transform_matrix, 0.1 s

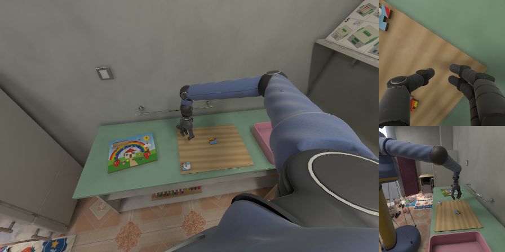R 747 -396 78, 1 0 -100, 100 8 0, 32, tips 0 -28 177, 15 26 178, -15 27 178. Base. Head -31 45. Camera 128 -49 901, 60 -36 -71, -51 -86 0
matrix: -0.081 0.997 0.005 0.747 0.997 0.081 -0.001 -0.396 -0.002 0.005 -1.000 0.078; gripper: 0.032; thumb: 0.000 -0.028 0.177; index: 0.015 0.026 0.178; middle: -0.015 0.027 0.178
base: 0.000 0.000 0.000
head: -0.537 0.786

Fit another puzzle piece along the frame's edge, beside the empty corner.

matrix: 0.222 0.975 0.003 0.715 0.975 -0.222 -0.002 -0.450 -0.001 0.003 -1.000 0.077; thumb: 0.000 -0.028 0.176; index: 0.015 0.027 0.178
base: 0.000 0.000 0.001
